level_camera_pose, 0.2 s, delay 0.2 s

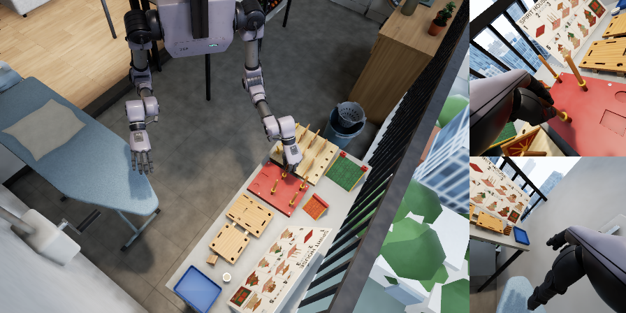R -298 1122 642, 0 91 -41, 32 -39 -86, 96, tips 15 -12 123, 26 105 124, 5 106 125, -16 106 122, -40 102 103. L 326 1266 721, 1 100 -4, -42 4 91, 5, tips 18 -40 124, 22 -62 126, 5 -58 124, -11 -40 66, -27 -38 60. Base. Camera 1381, 5 85 52, 100 -6 0
R425780411500591459532461414096t500500500i500500500m500500500r500500500l500500500 L581817430501600496458504591005t500500500i500500500m500500500r500500500l500500500 B500500500

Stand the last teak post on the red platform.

L581817430501600496458504591019t499510500i501492500m500491500
